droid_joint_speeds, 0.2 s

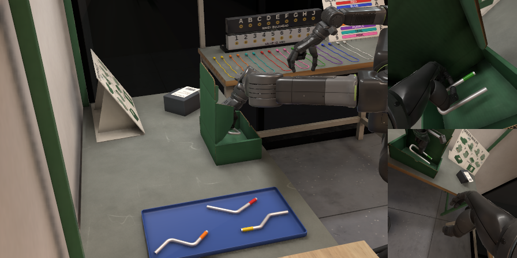R joints 62 98 -53 131 88 -58 17, 351 -346 1050, 0 0 -100, 94 35 0, 60, tips 15 9 124, 23 84 125, 7 84 125, -10 40 66, -21 39 60. L joints 90 9 -104 78 56 -87 109, 560 31 917, 0 0 -100, -82 -57 0, 0, tips 18 -34 106, 19 -53 108, 6 -45 62, -10 -43 55, -22 -42 51. Torso joints 320. Base. Camera 38 1392 1646, 38 -81 -44, -92 -40 -6

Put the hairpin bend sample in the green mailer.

[0.00, 0.00, 0.00, 0.00, -0.01, 0.00, 0.01, 0.37, 0.000, 0.000, 0.000, 0.000, 0.000, 0.000, 0.000, 0.000, 0.000, 0.000, 0.000, 0.000, 0.000, 0.000, 0.000, -0.24, -0.07, -0.15, -0.20, -0.17, 0.22, 0.08, 1.00, 0.000, 0.000, 0.000, 0.000, 0.006, -0.006, 0.000, 0.000, 0.000, 0.000, 0.000, 0.000, 0.000, 0.000, 0.000, 0.001, 0.000, 0.000, 0.00]
